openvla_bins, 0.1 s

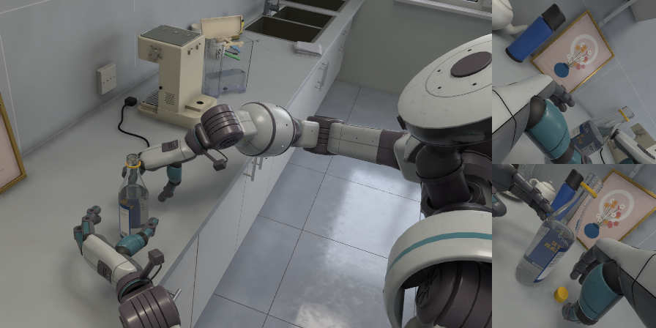R -240 72 1118, -36 76 54, -92 -21 -32, 49, tips 21 24 154, 30 93 155, 6 93 154. L -256 117 942, 8 -47 88, 99 15 -1, 100, tips 21 2 154, 30 -118 154, 6 -118 154. Camera 768, 12 -83 -55

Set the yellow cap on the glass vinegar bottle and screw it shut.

123 133 131 126 135 117 88 128 129 128 128 126 128 128 126 128 128 128 128 128 128 128 215 128 128 128 128 128 128 128 128 128
